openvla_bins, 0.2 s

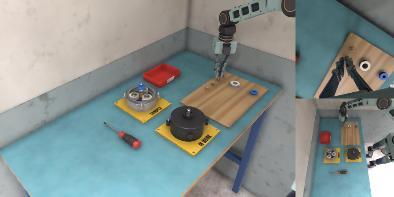R 352 -124 1280, 1 80 61, 100 -2 1, 7. Base. Camera 1583, -1 -80 -60

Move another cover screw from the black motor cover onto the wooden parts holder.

128 130 129 128 128 128 0 128 128 128
